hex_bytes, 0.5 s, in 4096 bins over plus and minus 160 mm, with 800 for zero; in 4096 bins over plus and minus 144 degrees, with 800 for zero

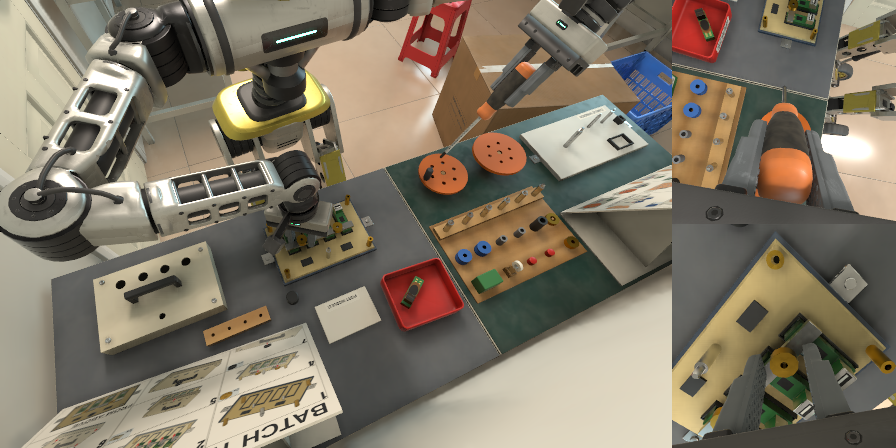R -42 606 294, 0 100 0, -98 0 19, 31. L 302 365 456, -45 87 -20, -41 0 91, 29. Base. Camera 1451, 4 88 48, 100 -5 0

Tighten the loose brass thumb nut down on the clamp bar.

8037FC8008027FC47DB6E800800800800800800FCF800800800
